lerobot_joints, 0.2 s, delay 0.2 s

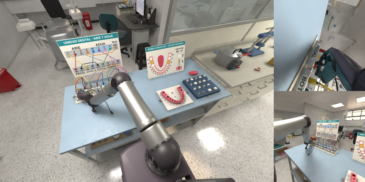R joints -12 77 29 73 -1 -38 -104, 725 352 868, 91 -15 -39, 17 99 3, 0, tips 18 36 105, 18 58 107, 6 45 63, -11 43 57, -22 42 51. Torso joints 723. Base. Camera 15 129 1604, 60 -21 -77, -33 -94 0
{"j1.pos": -12.3, "j2.pos": 76.6, "j3.pos": 29.2, "j4.pos": 72.8, "j5.pos": -1.0, "j6.pos": -37.8, "j7.pos": -103.6, "grip.pos": 0, "thumb_x.pos": 18.0, "thumb_y.pos": 36.3, "thumb_z.pos": 105.0, "index_x.pos": 18.5, "index_y.pos": 57.6, "index_z.pos": 107.2, "middle_x.pos": 6.4, "middle_y.pos": 45.3, "middle_z.pos": 63.0, "ring_x.pos": -10.5, "ring_y.pos": 42.9, "ring_z.pos": 56.5, "little_x.pos": -22.3, "little_y.pos": 41.8, "little_z.pos": 51.3, "t1.pos": 723.4, "forward.pos": 0.0, "left.pos": 0.0, "turn_left.pos": 0.0}

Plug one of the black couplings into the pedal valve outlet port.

{"j1.pos": -12.2, "j2.pos": 78.8, "j3.pos": 28.8, "j4.pos": 71.7, "j5.pos": -2.7, "j6.pos": -38.3, "j7.pos": -102.6, "grip.pos": 0, "thumb_x.pos": 23.0, "thumb_y.pos": 61.3, "thumb_z.pos": 88.0, "index_x.pos": 24.5, "index_y.pos": 33.2, "index_z.pos": 88.2, "middle_x.pos": 6.4, "middle_y.pos": 45.3, "middle_z.pos": 63.1, "ring_x.pos": -10.5, "ring_y.pos": 42.9, "ring_z.pos": 55.5, "little_x.pos": -22.0, "little_y.pos": 41.8, "little_z.pos": 51.5, "t1.pos": 722.9, "forward.pos": 0.1, "left.pos": 0.0, "turn_left.pos": 0.0}
